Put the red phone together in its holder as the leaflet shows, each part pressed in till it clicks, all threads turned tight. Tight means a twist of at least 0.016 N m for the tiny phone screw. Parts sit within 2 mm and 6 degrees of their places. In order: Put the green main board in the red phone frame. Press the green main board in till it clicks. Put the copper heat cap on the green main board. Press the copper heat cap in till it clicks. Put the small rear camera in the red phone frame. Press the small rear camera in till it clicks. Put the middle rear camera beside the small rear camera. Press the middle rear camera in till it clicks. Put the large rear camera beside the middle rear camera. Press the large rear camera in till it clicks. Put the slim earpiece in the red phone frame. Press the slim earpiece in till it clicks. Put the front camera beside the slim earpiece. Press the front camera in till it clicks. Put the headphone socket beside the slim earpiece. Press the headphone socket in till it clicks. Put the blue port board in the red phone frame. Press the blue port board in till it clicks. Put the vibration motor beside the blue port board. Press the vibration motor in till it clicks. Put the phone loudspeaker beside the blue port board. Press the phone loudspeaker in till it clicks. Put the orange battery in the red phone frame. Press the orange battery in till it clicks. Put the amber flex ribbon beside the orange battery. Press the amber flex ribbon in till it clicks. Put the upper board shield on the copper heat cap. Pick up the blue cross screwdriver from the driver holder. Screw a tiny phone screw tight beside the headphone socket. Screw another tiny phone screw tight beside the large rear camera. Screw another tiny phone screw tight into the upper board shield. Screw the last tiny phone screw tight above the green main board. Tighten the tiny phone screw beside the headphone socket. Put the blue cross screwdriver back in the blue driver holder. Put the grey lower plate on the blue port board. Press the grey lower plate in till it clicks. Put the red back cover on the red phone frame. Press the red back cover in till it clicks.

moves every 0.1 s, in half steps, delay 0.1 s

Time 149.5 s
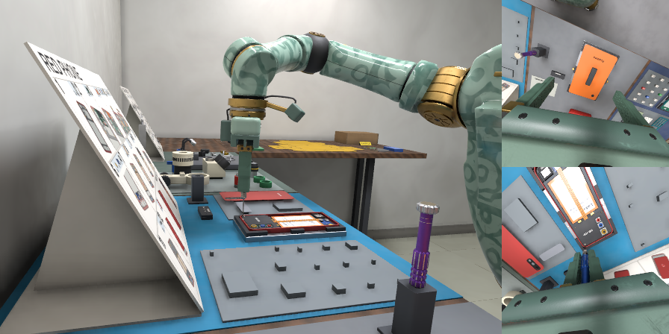C510 R499538407499600500502500400013e536467468 L558499287500600500541500409110e622462257

hold
hold
R502502502500550500500
R502502502500598500500
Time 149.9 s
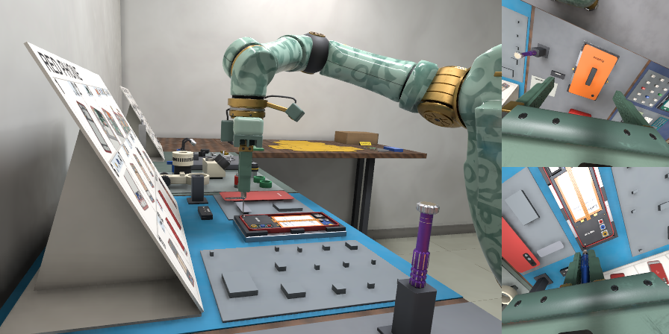C510 R499538407500600500508500400013e536467468 L559499287500600500541500409110e622462257

R502504502500618498500
R502504502500620498500
R502506502500620498500e496506503
R504506499500620500500
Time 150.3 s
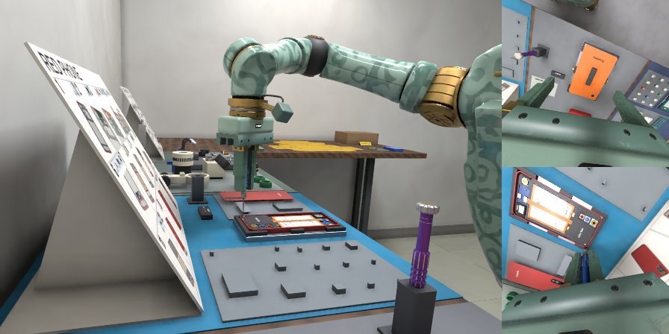C510 R499538408499600500435500424013e535469468 L559498287500600500541500409110e622462257

R504506499500620500500
R504506499498618500500
R502506502498620500500
R502506502498620500500e501506506
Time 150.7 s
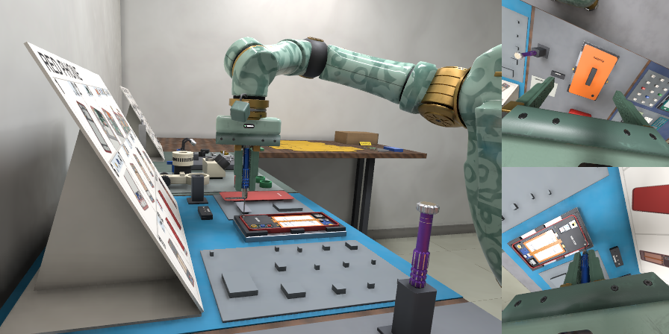C510 R500538408499600501400499502013e535470469 L559499287500600500541500409110e622462257

R502506500498620500500
R500506500500620500500
R500506500500620500500
R500506500500620500500
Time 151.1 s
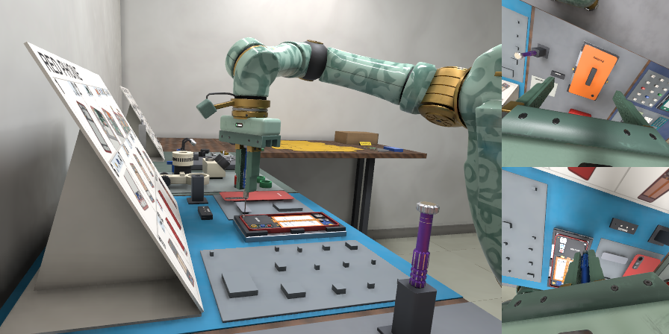C510 R500538408500600500438500579013e535472469 L559498287500600500541500409110e622462257

R500506500500620500500
R500506500500620500500
R498506500500620500500e498508500
R498506500502620500500
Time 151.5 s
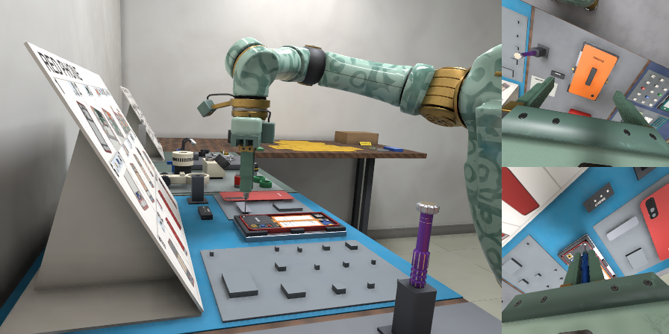C510 R500538407500600499522501598013e535475470 L559499287500600500541500409110e622462257

R498506500502620500500
R498506502502620500500
R498506502500620500500
R498506502500620500500
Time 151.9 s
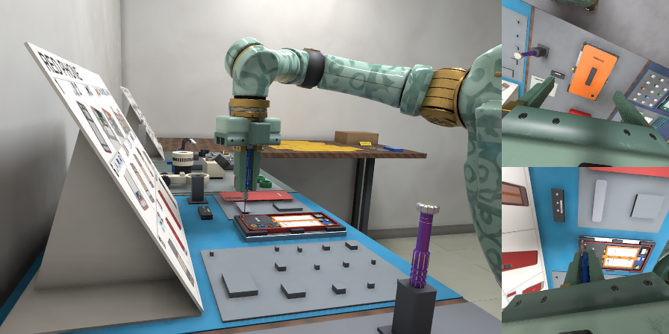C510 R500538407500600500589500545013e534476470 L559499286500600500541500409110e622462257

R500506502502620500500e498508498
R500506502502612498500
R500506502500572498500
R502506502500528498500
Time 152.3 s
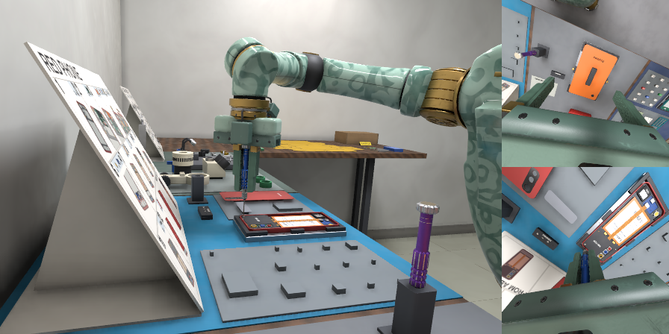C510 R499538407499600500592501462013e534478470 L559498287500600500541500409110e622462257

hold
R502506502
R502506502502500498510
R502506502502500498506
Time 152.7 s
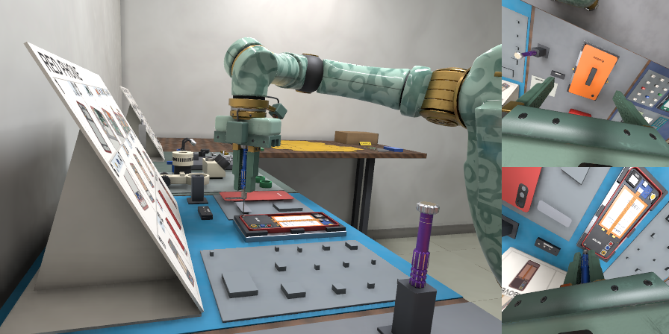C510 R499538407499600500587501451013e534479470 L559499287500600500541500409110e622462257

R502506502500492500500
R500506502500452500500
R501506504500408500500
R500506502500386500500
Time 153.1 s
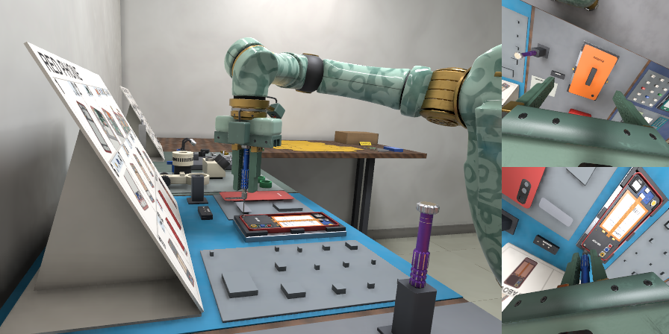C510 R500538407499600500593500464019e534479470 L559498287500600500541500409110e622462257

R500506502500380500500e502486498
R500506502502380500500
R500506502502380500500
R498506502500380500500
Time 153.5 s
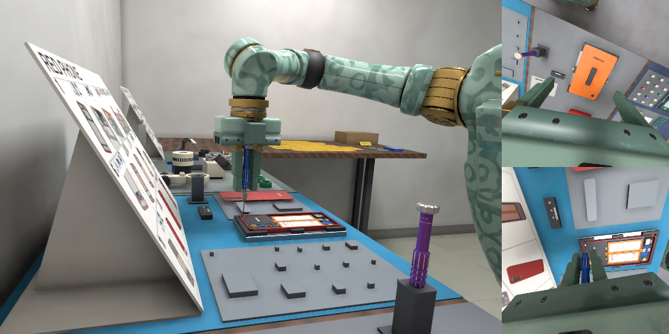C510 R500538407500600500588500548019e534476470 L559498287500600500541500409110e622462257

R498506502500382500500
R500506502500382500500
R500506502500380500500e502490500
R500506502500380500500
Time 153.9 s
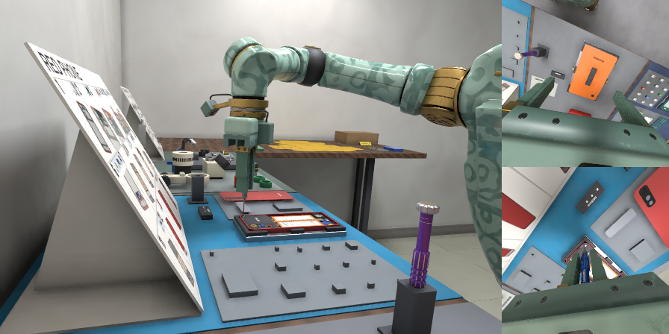C510 R499538407500600500519500598019e535475470 L559498287500600500541500409110e622462257

R500506502500382500500
R500506502500382500500
R500506502500380500500e502488498
R500506500500380500500
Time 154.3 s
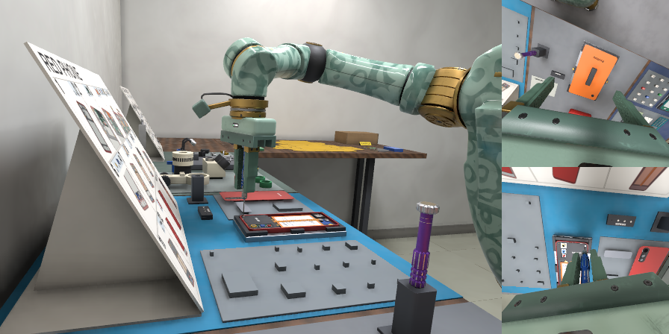C510 R499538408500600500436500577019e535473469 L559498287500600500541500409110e622462257

R500506500500380500500
R500506502500382500500
R500506502500382500500
R500506502500380500500
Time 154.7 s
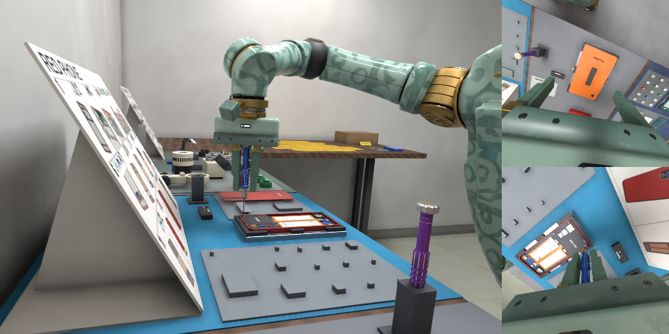C510 R499538408500600499400500499019e535470469 L559498287500600500541500409110e622462257

R500506502500380500500
R500506502500380500500e499492496
R500506502502380500500
R500506500500382500500
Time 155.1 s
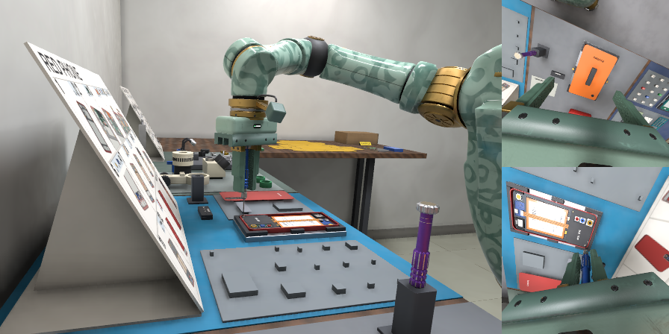C510 R499538408500600499438499422019e536469468 L559498287500600500541500409110e622462257

R500506500500390500500
R500506502500430500500
R500506502500474500500
hold
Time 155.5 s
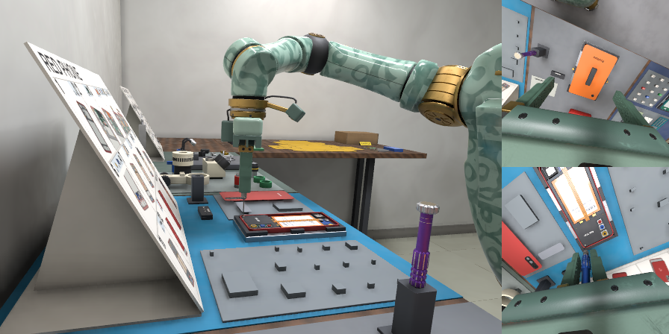C510 R499538408500600499506499400019e536468468 L559499287500600500541500409110e622461257

hold
R500506502502500500481
hold
hold
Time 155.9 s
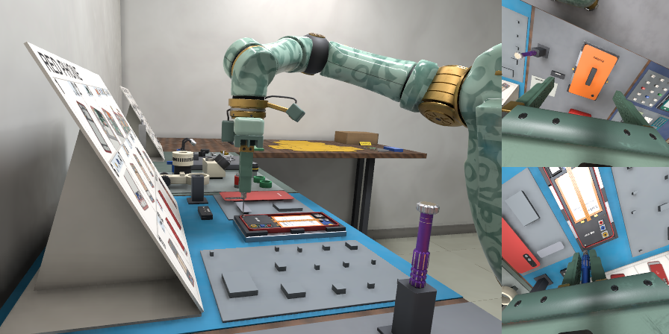C510 R499539408500600500508500400014e536468468 L559498287500600500541500409110e622461257

hold
R502504500500508500500
R500504500500550500500
R500504502500594500500e500504500
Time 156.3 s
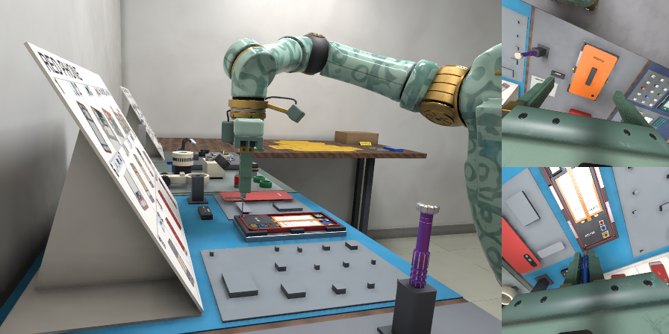C510 R499539408500600500506500400013e536468468 L559498287500600500541500409110e622461257

R500504502500614500500
R500504502500620500500
R500504502500620500500
R502504502500620500500
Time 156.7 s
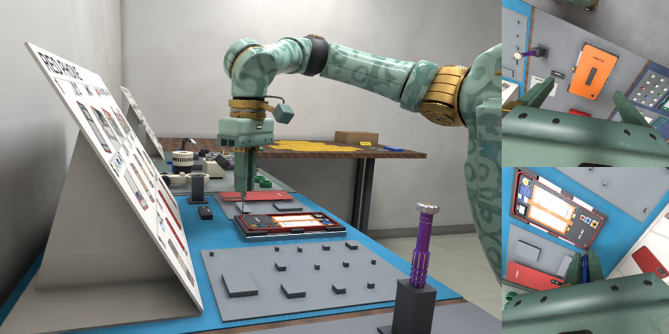C510 R499539408500600500435500424013e535469468 L559498287500600500541500409110e622461257

R502504502500620500500e498506502
R502504502500620500500
R502504502500620500500
R504504501500620498500
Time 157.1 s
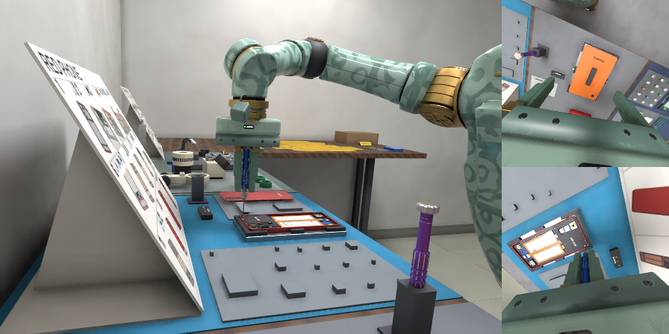C510 R499539408499600500400499502013e535470469 L559499287500600500541500409110e622462257

R504504501500620498500
R502504502500620500500e498508500
R502504500500620500500
R500504500500620498500
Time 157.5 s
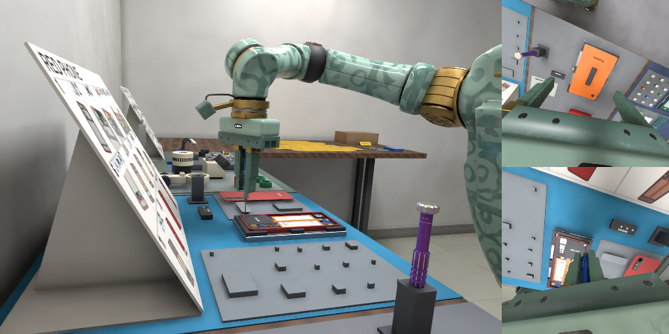C510 R500539408499600500438500579013e535472470 L559498287500600500541500409110e622462257

R500504500500620498500
R500504500500620500500e498508500
R500504500500620502500
R500504498500620500500
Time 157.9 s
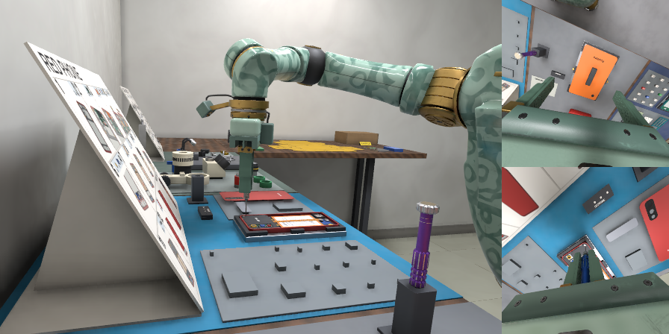C510 R500539408500600500522500598013e535474470 L559499287500600500541500409110e622462257

R500504498500620500500
R500504500500620500500
R500504500500620500500e501506504
R500504500498620500500
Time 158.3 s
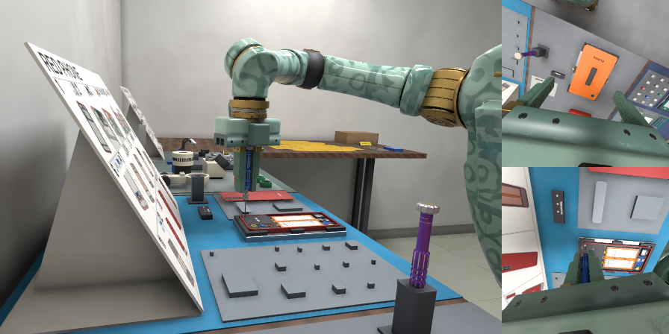C510 R500539407500600500589500545013e534477470 L559498287500600500541500409110e622462257

R498504500500620500500
R498504502500612500500
R498504502500572500500
R500504500500528500500
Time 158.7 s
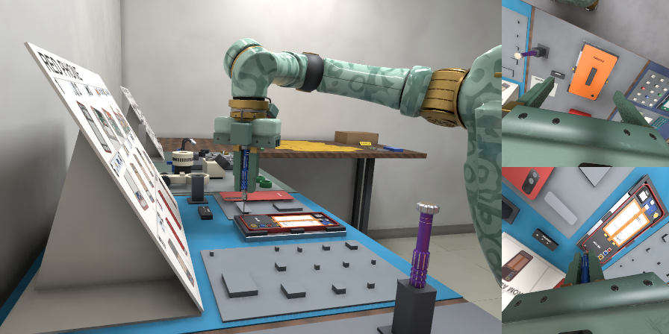C510 R500539407500600500592500462013e534479470 L559498287500600500541500409110e622462257

hold
hold
R500498502
R500494502500496500500
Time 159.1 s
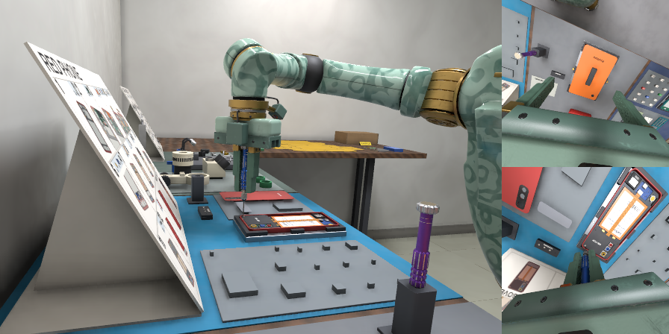C510 R500539407500600500587500451013e534479470 L559498287500600500541500409110e622462257

R500492500500474500500
R502492500500448502500
R502496500500422502500
R502498500500406500500
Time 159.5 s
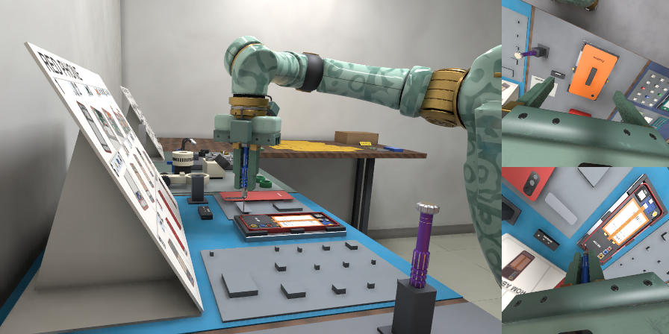C510 R500538408499600500597501476013e534478470 L559498287500600500541500409110e622462257

R502498500500398500500e502486498
R500496500500396500500
R502496502500396500500
R502498502500396500500
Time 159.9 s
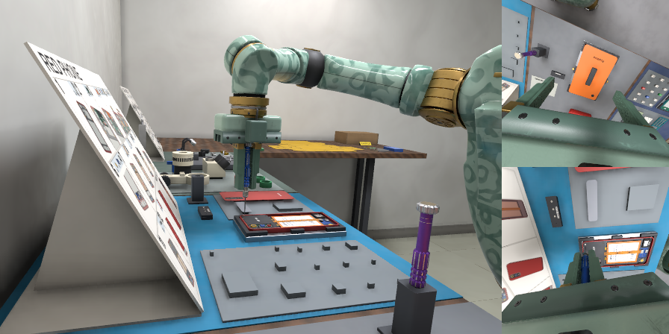C510 R500537407500600500587500550013e534476470 L559498287500600500541500409110e622462257

R500498502500396500500
R500496500500396500500e502488498
R502496500500396500500
R502498502500396500500
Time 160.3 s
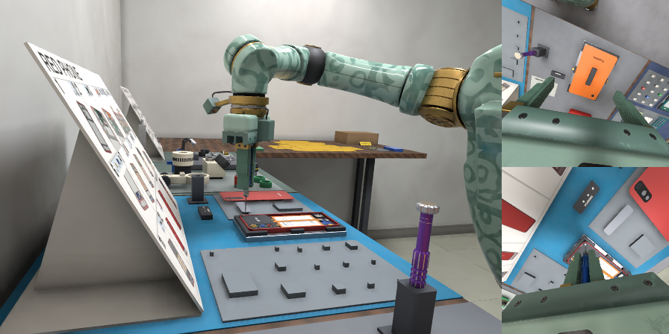C510 R500537408500600500526500596013e535474470 L558498287500600500541500409110e622462257

R502498502500396500500
R500498502498396500500e504486501
R500498500498394500500
R500496500500394500500
